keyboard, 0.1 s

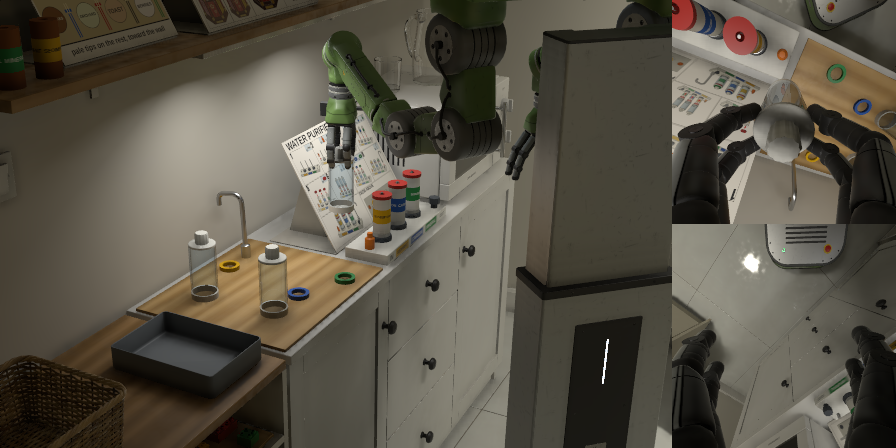R 474 717 2096, 0 100 0, -96 0 -27, 126, tips 18 -74 147, 18 74 147, -18 74 147, -18 -74 147. L 9 694 2110, -1 100 0, -14 0 -99, 42, tips 19 29 146, 18 -29 146, -18 -30 146, -18 29 146. Base. Camera 1749, 0 38 93, 100 1 0

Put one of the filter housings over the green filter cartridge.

L> d15 r11 w12 q2 x15
